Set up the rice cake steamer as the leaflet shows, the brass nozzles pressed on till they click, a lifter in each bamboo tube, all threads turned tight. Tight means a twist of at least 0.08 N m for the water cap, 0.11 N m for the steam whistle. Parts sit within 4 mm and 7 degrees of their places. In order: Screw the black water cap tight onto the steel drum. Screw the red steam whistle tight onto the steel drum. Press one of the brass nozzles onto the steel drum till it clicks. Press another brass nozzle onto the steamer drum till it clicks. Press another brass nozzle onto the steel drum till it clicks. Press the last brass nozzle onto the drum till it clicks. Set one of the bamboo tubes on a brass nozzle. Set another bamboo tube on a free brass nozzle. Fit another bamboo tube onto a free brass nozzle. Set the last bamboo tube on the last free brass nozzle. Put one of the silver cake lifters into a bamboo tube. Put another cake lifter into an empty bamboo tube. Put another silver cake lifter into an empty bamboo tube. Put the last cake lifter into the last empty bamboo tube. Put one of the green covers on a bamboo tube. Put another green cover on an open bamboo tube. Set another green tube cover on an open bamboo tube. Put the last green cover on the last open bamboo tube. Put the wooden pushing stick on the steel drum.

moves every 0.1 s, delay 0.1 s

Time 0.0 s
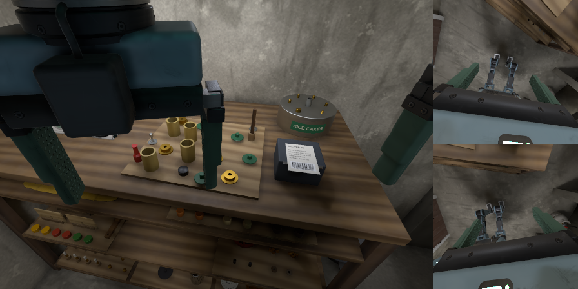C536 R555538290499600500599501514110e619486245 L483538283500600500599500515110e409501268 E492537

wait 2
R500501500e500497501 L500501500e499498500
Re501494501 Le499496500
Re501491501 Le498494501
Re501489502 Le498493501
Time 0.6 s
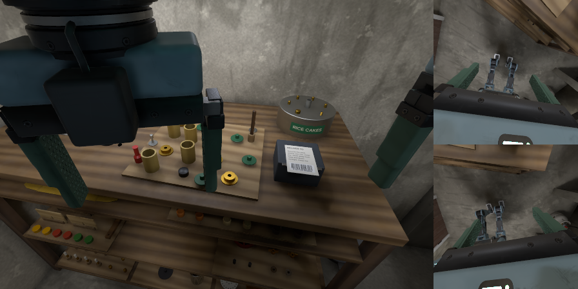C536 R555541291499600500599501514110e619487246 L483541284500600500599500515110e408502269 E492537

R500501500e501486502 L500501501e498490501
Re501484503 Le498489500
Re500483503 Le498488500
Re500482503 Le498488500
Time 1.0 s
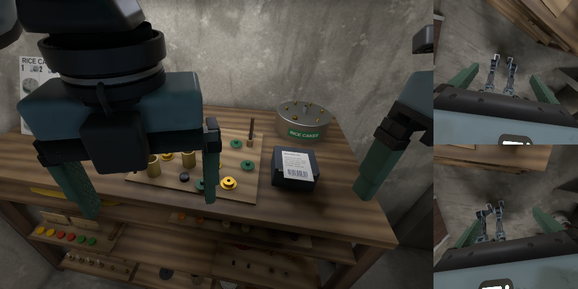C536 R555548293500600500599500514110e619489249 L482548286500600500599500515110e407506271 E492537

Re499482503 Le498487500
Re499482503 Le499487499
R500500500e499483503 Le499488499
Re499485503 Le499490499
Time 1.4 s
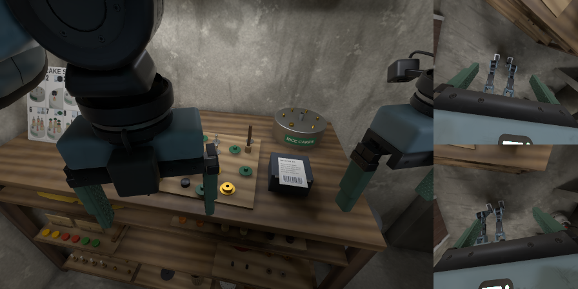C536 R555557296500600500599500514110e618491253 L482557289500600500599500515110e406509274 E492537

R500499500e499487502 L500499500e499492499
Re499490501 Le500493499
R500499500
hold
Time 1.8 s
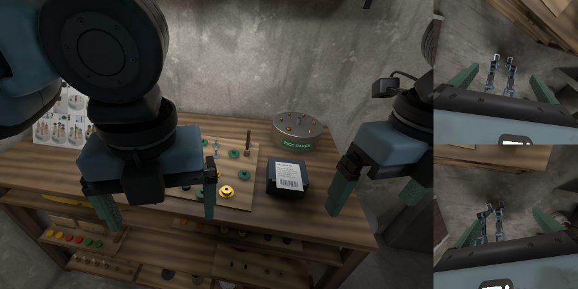C536 R554563298500600500599500514110e617491257 L482563291500600500599500515110e406511276 E492537

hold
hold
hold
hold
B501499502
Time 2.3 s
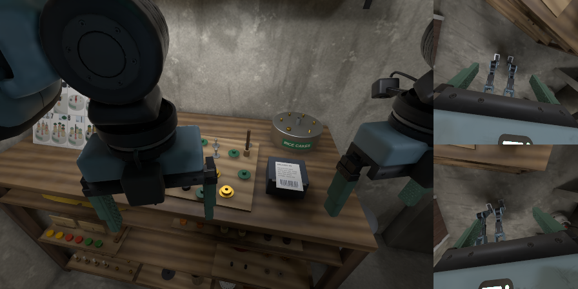C536 R554563298500600500599500514110e617491257 L482563291500600500599500515110e406511276 E492537

B506497509
B514493522
B523489536
B532485548
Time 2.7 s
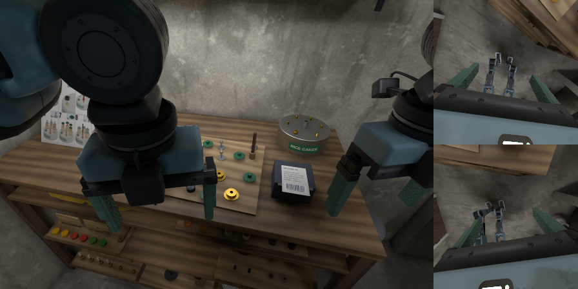C536 R554563298500600500599500514110e618491255 L482563291500600500599500515110e406511277 E492537

B539482558
B544480566
B548480572
B550479575
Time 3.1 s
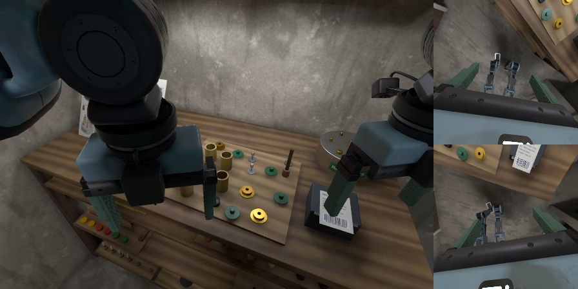C536 R554563298500600500599500514110e617491251 L482563291500600500599500515110e406511276 E492537

B549479575
B547480571
B543481565
B537483557
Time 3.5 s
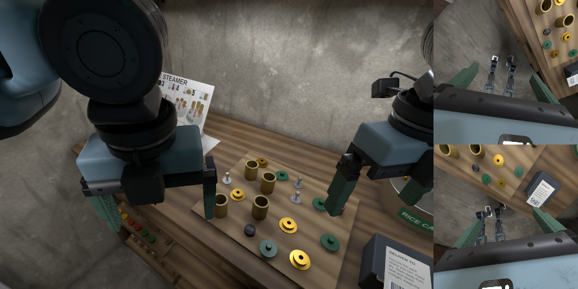C536 R554563298500600500599500514110e617491251 L482563291500600500599500515110e406511275 E492537

B530486547
B523490535
B514494522
hold
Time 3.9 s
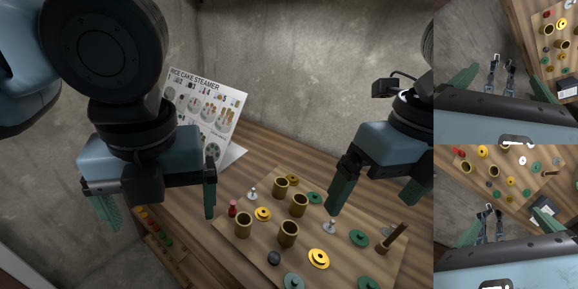C537 R554563298500600500599500514110e617491255 L482563291500600500599500515110e406511275 E492537

hold
hold
hold
hold
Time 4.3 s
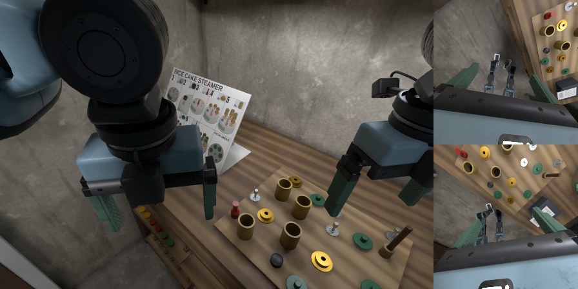C536 R554563298500600500599500514110e617491258 L482563291500600500599500515110e406511276 E492537

hold
hold
hold
hold
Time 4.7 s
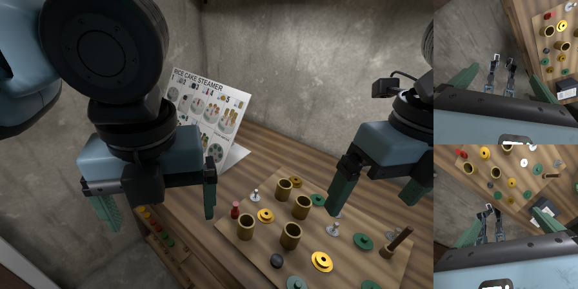C536 R554563298500600500599500514110e617491257 L482563291500600500599500515110e406511276 E492537

hold
E497501
E479506
E449515
E419523
E405527
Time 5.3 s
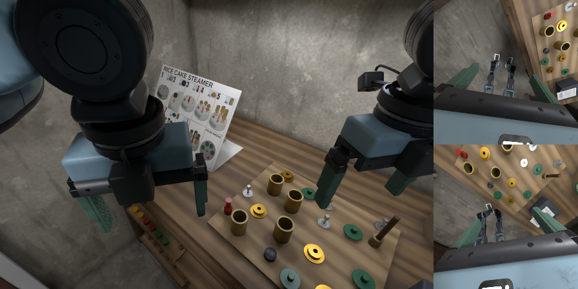C538 R546562305500600500597500526110e613490271 L474562289500600500596500526110e401510264 E485539

E413525
E441517
hold
hold
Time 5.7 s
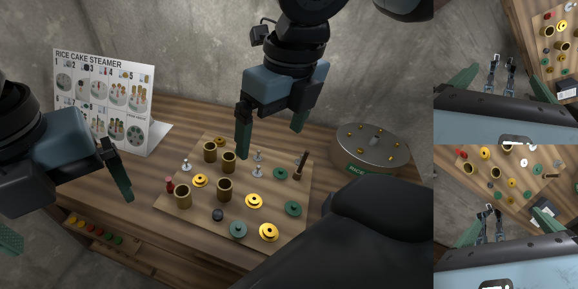C544 R519560316500600500583500555110e594488306 L456560279500600500583500556110e394508232 E466544

hold
hold
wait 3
R501500501
R504500505501499500500
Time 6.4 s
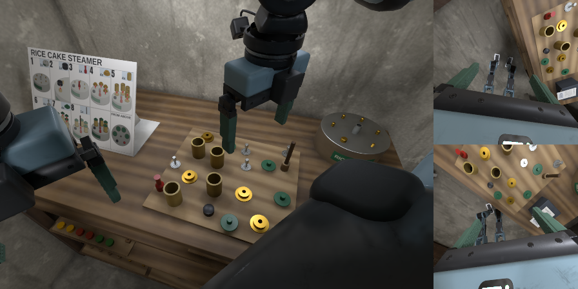C544 R515560317500600500581500559110e590488310 L454560277500600500581500559110e394508228 E464545

R508499511502497501500e509503497
R513498517502496501500e513504495
R517498522502495501500e517507494
R522500526503493501500e521510494
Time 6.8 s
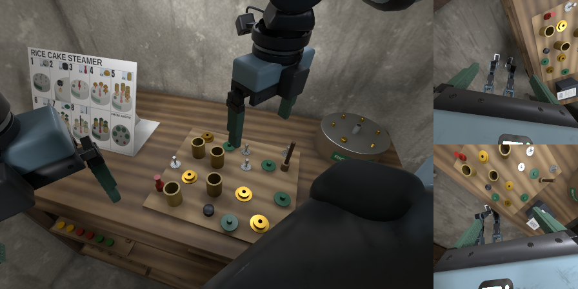C544 R519560322499600502579500561110e594489309 L454560277500600500581500559110e394508228 E464545

R527501528504491501500e524513493
R531503529503490500500e525515492
R534507529502489500500e525519493
R536510528502488499500e526522494
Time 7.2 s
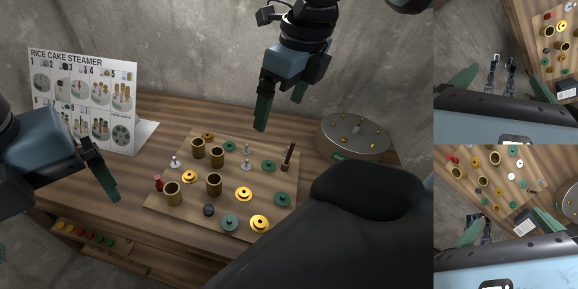C544 R530560333497600506571498571110e604495306 L454560277500600500581500559110e394508228 E464545

R536513525502486499500e525524494
R535518523501485498500e523525495
R533521520500484498500e520527497
R530523516500483498500
